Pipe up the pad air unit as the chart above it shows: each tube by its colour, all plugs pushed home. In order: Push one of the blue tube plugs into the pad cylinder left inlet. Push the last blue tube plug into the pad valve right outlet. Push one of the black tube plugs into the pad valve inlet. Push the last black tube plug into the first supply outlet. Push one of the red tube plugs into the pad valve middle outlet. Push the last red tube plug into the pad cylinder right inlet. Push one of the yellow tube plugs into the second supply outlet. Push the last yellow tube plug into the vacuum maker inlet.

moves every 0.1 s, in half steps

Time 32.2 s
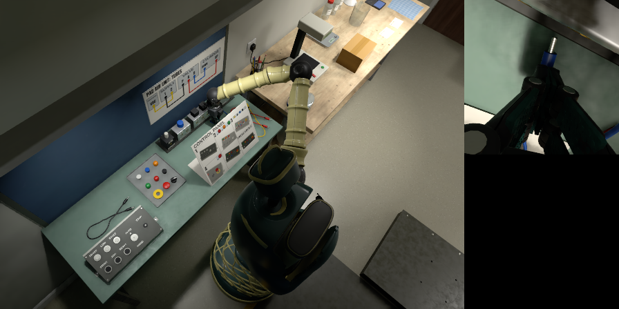C560 R504894529507600495553501585000e604776526

Re460440466
Re456442464
Re455444462
Re453446461
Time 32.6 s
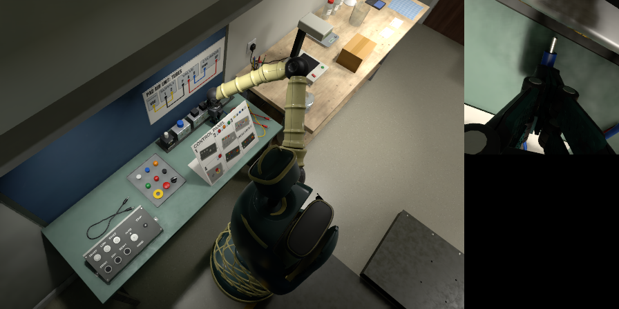C560 R504894529507600495553501585000e595763518

Re451450460
Re451452460
R500500500e449456459
Re449460459
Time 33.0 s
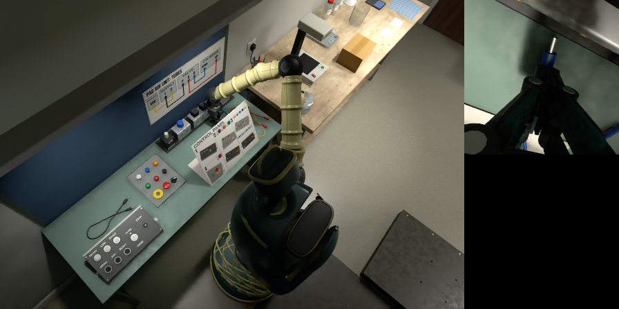C560 R504894529507600495553501585000e585753510

hold
hold
hold
hold
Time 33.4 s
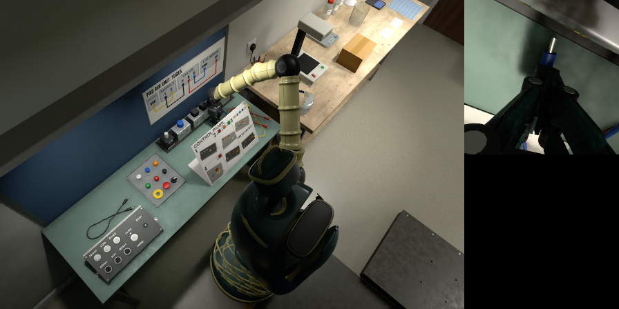C560 R504894529507600495553501585000e581750507

hold
R499498497500500500530
hold
R500500500503500499500
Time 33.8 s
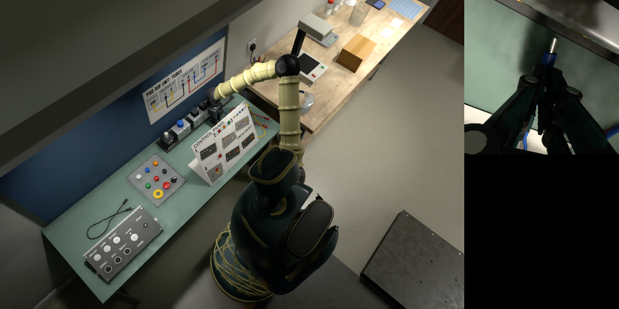C560 R504894529507600495553501585014e581750507

hold
hold
hold
hold
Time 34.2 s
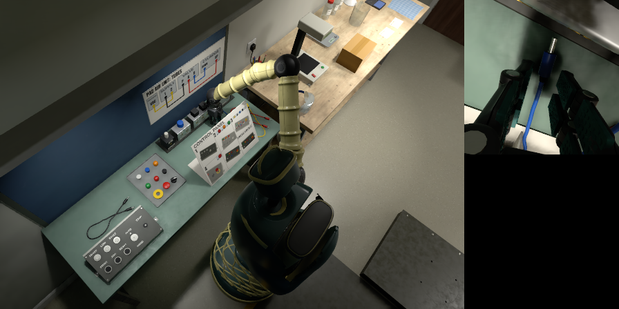C560 R504894529507600496553499585030e580750506

hold
hold
R500502500501498503500
R497506501504496508500
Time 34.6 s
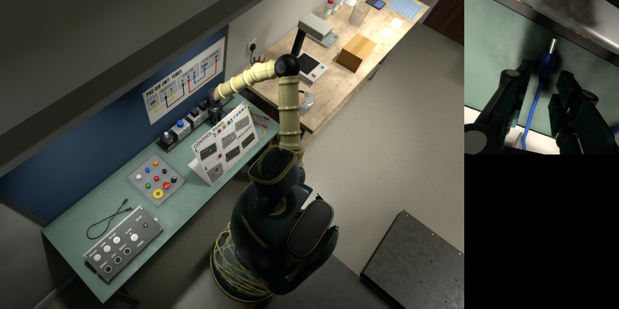C560 R504894529507600496553500585030e580750506

R496510500505496510500
R496512500505496508500
R497512501504496506500
R497510501
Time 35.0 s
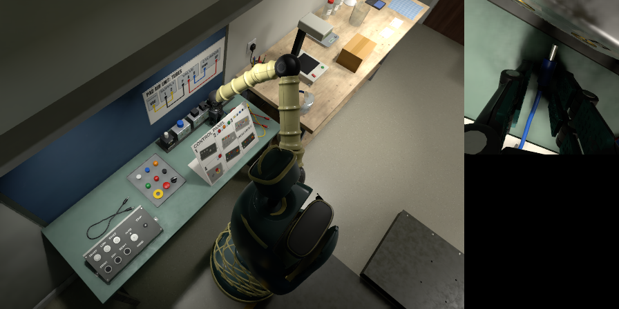C560 R503897529500600500550500587030e581750506

hold
hold
hold
R501498498500500500470
hold
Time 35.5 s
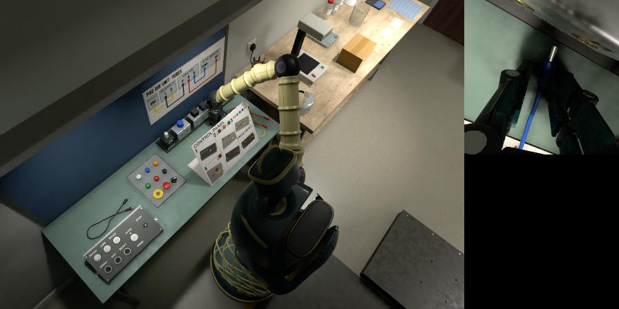C560 R503897529500600500550500587030e581750506

R500500500
hold
hold
R501496498500502500500
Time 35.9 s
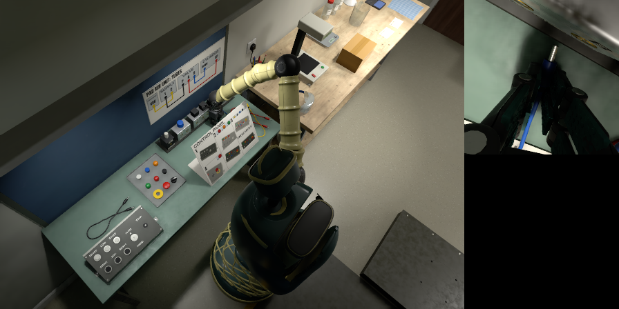C560 R503897529500600500550500587013e581750506

R501488498500506500500
R501476496500512500500
R503466493500518500500
R503462493500522500500
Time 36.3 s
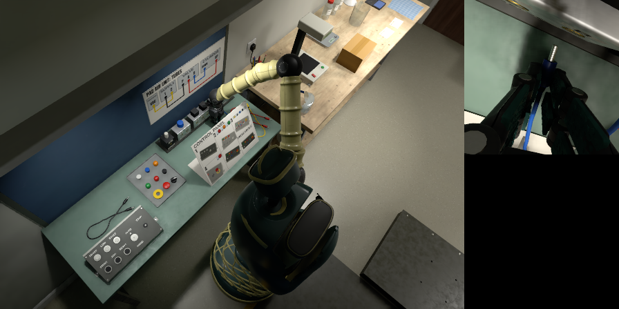C560 R504892529500600500559500581013e582747503

R503464493501522498500
R502472494501514498500
R502482494500508500500
hold
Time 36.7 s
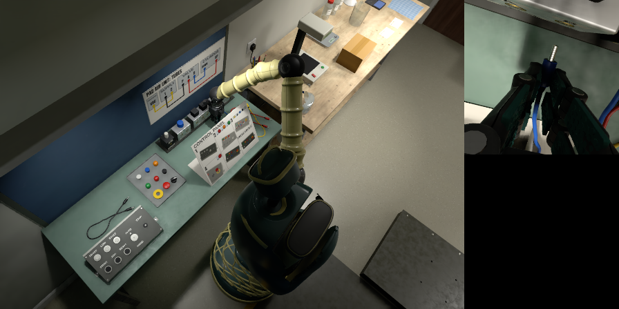C560 R504887528500600500566500575013e583742499

hold
hold
hold
R498498499
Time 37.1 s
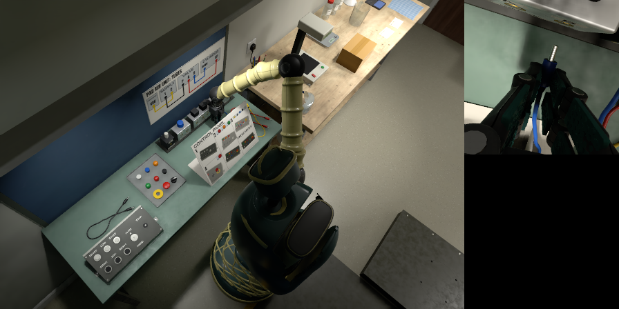C560 R504887528500600500566500575013e583742499

R497498503
R493498506498500499500
R491498507
R491498507
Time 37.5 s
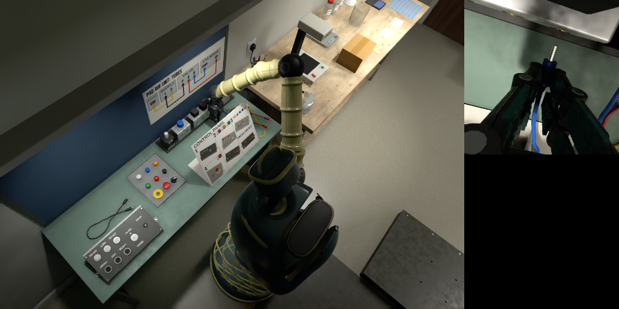C560 R503887529500600499566500575013e583743500

R492498505
R492498505
R491500507
R491500507
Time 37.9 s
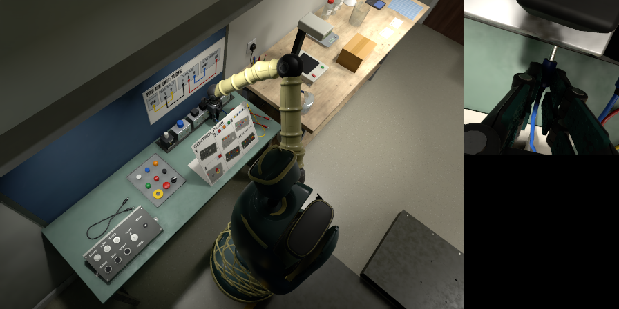C560 R501886530500600499566500575013e582744500

R492500505
R492500505
R491498507
R488498508
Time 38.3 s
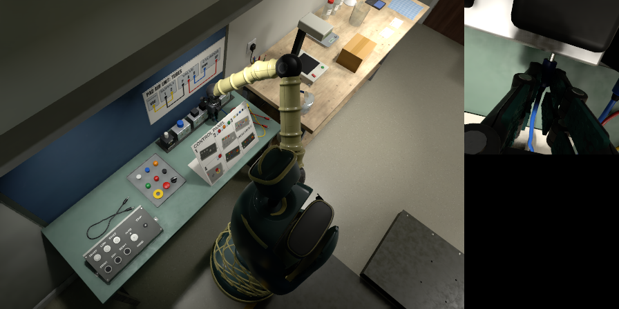C560 R499886532501600499566500575013e580745501

R488500510500500500500
R488500508
R491500507
R488500508
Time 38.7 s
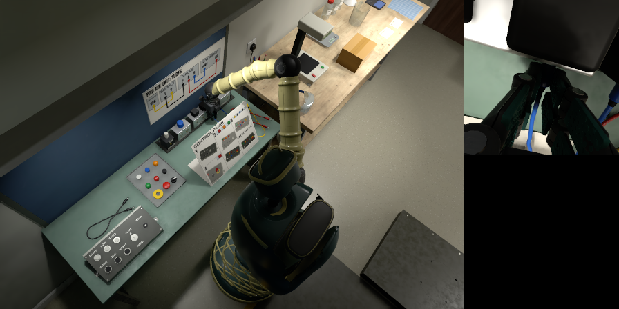C560 R498886533501600499566500575013e579746502

R485500511
R484500513e495508507
R485500511e497508507
R498500499e500496496
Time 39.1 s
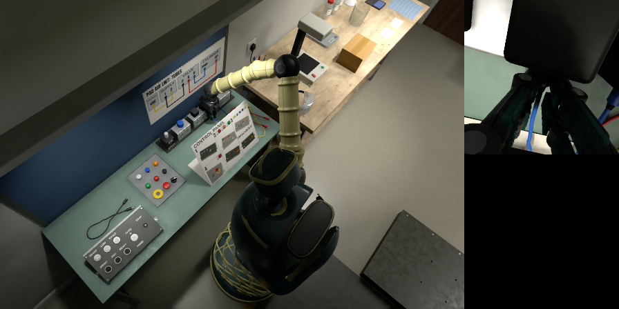C560 R497886534502600498566500575013e578747503

hold
hold
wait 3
R498500499
R501500498
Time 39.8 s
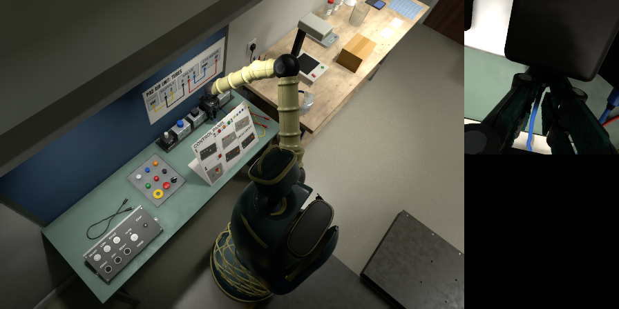C560 R497886534501600499566500575013e578746502

hold
hold
R499500497500500500530
hold
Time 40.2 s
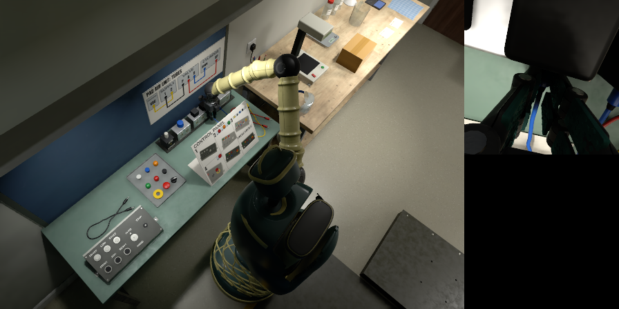C560 R497886534501600499566500575016e578746502

hold
hold
R501496498
R501490496
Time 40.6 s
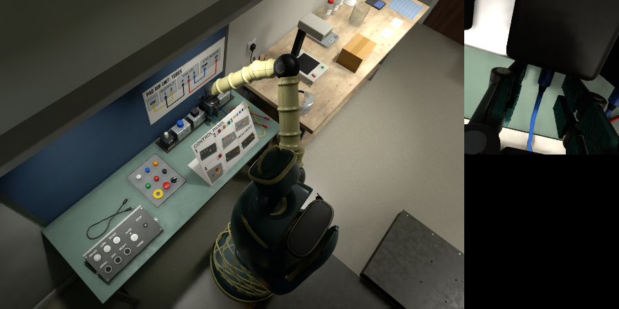C560 R497886533501600499566500575043e579746502

R503476493
R501460485
R493444474500504500500
R481436461501508498500
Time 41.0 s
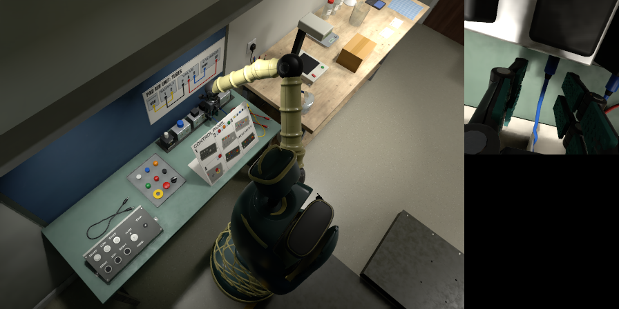C560 R497879531500600499567500574043e581741497

R462442443501512498500e485466456
R443458425498518499500
R434478415498522499500
R428492409500524500500
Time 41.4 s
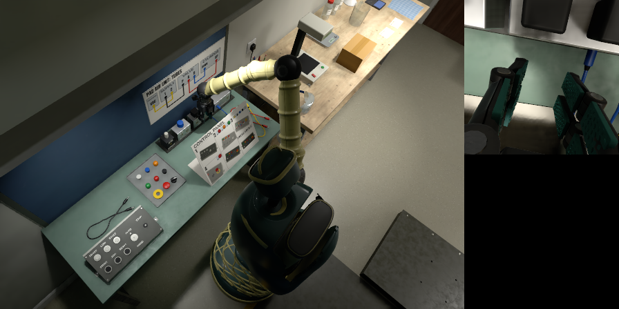C560 R487869516501600499576500565043e574734487

R424498405500524500500e422482445
R424500405500524500500e426488447
R426502408499524502500
R426502408499524502500
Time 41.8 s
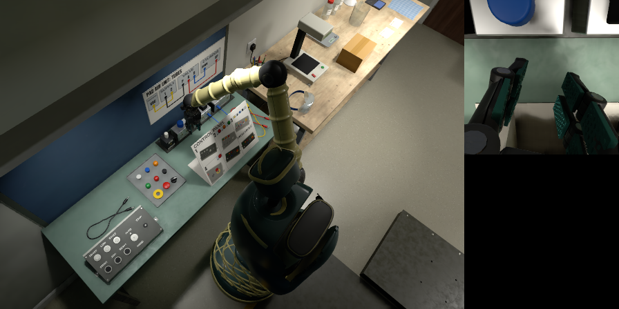C560 R471869496501600500586499550043e556731473

R426502408499524502500
R424502405497524501500
R426502408497524501500e433502439
R426502408499524502500e436504437
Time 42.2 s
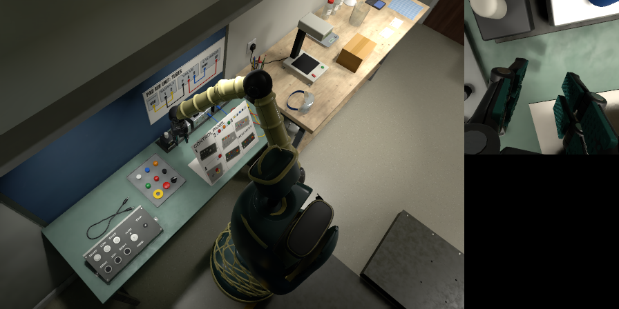C560 R454870476501600499594499534043e541730458

R426502406499524502500e438508432
R426502406499524502500e441510431
R426500408500524500500e441514429
R426500408500524500500
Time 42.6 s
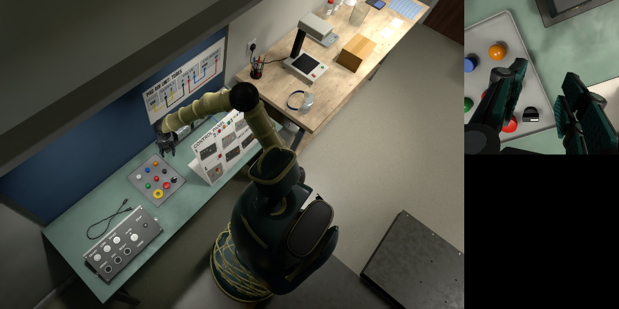C560 R439870456501600500599499516043e527732442

R426502406499524502500
R426502406499522502500e453522455
R428500407499522502500e458528486
R429502409499524502500e460534511
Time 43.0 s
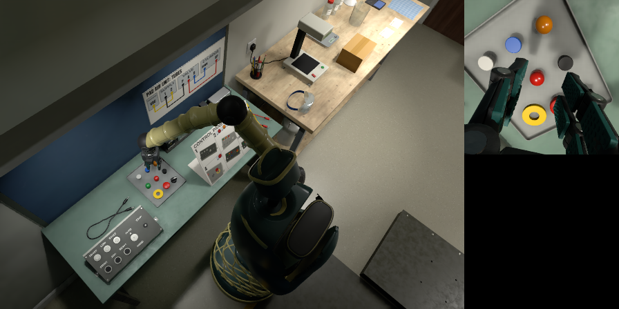C560 R425870438501600500600499501043e516737431

R428502409499524502500e456540515
R426500406499524502500e452546514
R428502407500524500500e449552517
R430508407497526501500e445558511
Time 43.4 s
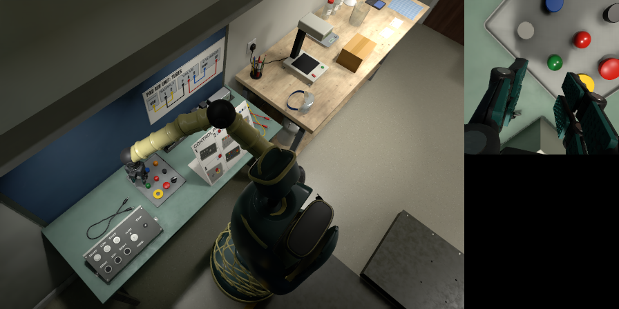C560 R409870418500600500599500483043e506747433

R431518412497526501500e441564503
R435528416499524502500e438572505
R444534428499522502500e443572509
R457536445499520502500e453566510
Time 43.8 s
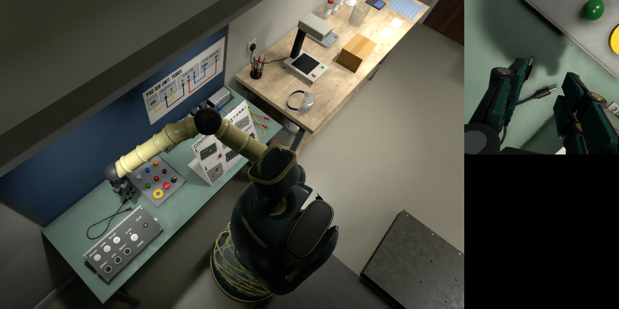C560 R393876397501600500593499463043e493762434

R471528463499514502500e467550507
R485518477499508502500e481528499
R492508488e493510497
Re496502499
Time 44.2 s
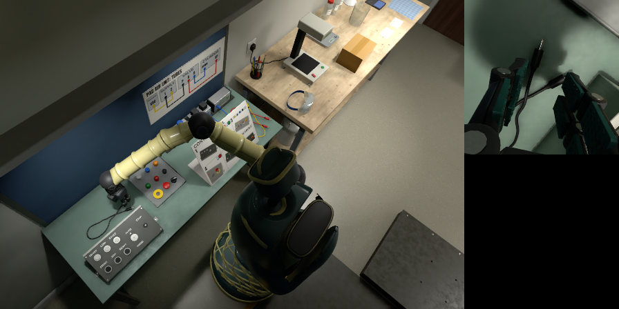C560 R389880391500600500590500456043e488769434

hold
R502500501500500500500
hold
hold
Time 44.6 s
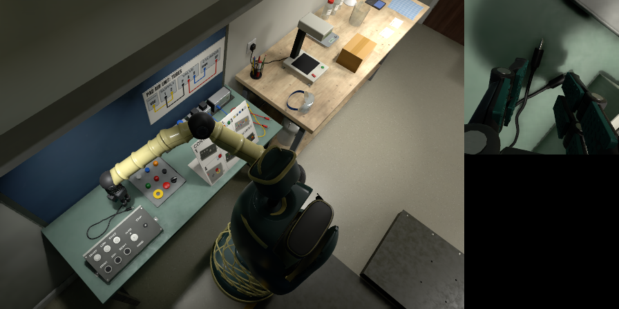C560 R389880391500600500590500456043e488769434

hold
R501500503
hold
hold
hold
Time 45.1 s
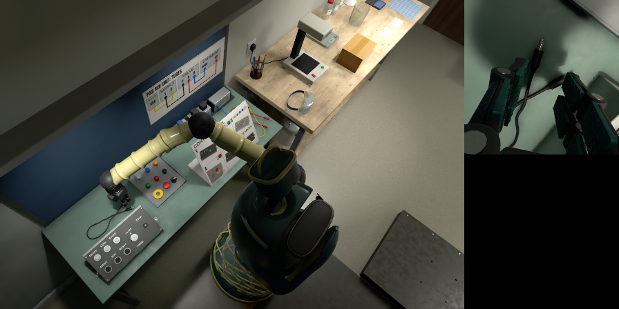C560 R389880392500600500590500456043e488769434

R496514500500500500488
R493530502
R489550500
R489560502500502500500e477538498
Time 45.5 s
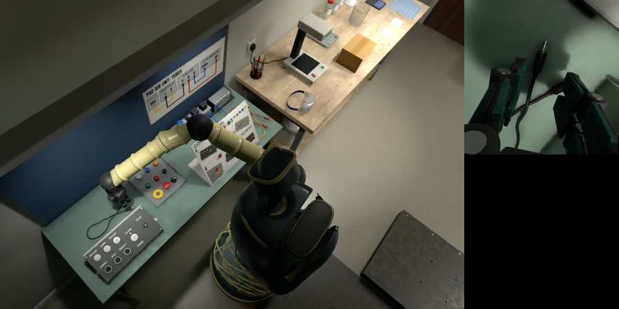C560 R387886392500600500590500456043e486772433

R491560501e480538503
R496548500e485534511
R500528500e491526518
R500514500e496518518
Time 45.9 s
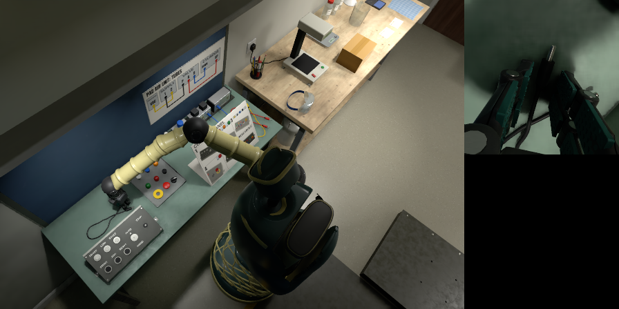C560 R386896392500600500589499455031e482780435

Re498508510
hold
R501504498
hold
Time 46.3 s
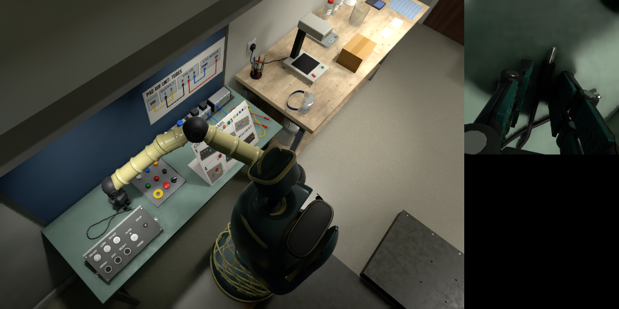C560 R386897392500600500589500455031e482781436

R501500498500500500469
R500500500
hold
hold
